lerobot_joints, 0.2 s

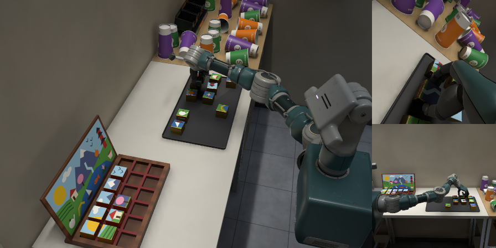R joints 77 60 -67 42 41 -81 72, 553 -688 47, 0 0 -100, -1 -100 0, 44, tips 15 16 125, 24 74 126, 6 74 125, -10 40 66, -22 39 59. Torso joints 628. Base. Camera 248 700 1032, 19 -73 -66, -97 -25 0
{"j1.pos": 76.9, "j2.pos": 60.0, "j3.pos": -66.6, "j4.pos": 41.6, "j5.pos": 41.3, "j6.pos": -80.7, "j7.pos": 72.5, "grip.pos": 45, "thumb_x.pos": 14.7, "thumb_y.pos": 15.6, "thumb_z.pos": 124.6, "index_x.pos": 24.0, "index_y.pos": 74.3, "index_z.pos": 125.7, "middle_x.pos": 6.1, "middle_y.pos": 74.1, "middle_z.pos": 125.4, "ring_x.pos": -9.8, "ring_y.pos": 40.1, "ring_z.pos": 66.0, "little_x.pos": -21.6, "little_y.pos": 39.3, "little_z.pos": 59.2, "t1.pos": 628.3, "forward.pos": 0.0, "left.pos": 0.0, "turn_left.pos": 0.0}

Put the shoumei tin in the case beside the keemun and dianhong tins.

{"j1.pos": 79.6, "j2.pos": 61.4, "j3.pos": -65.8, "j4.pos": 45.4, "j5.pos": 40.8, "j6.pos": -84.2, "j7.pos": 70.1, "grip.pos": 29, "thumb_x.pos": 15.7, "thumb_y.pos": 29.6, "thumb_z.pos": 122.6, "index_x.pos": 23.0, "index_y.pos": 69.3, "index_z.pos": 124.7, "middle_x.pos": 6.1, "middle_y.pos": 68.1, "middle_z.pos": 123.4, "ring_x.pos": -9.8, "ring_y.pos": 40.1, "ring_z.pos": 63.2, "little_x.pos": -20.5, "little_y.pos": 39.3, "little_z.pos": 57.2, "t1.pos": 628.4, "forward.pos": 0.0, "left.pos": -0.2, "turn_left.pos": 0.0}
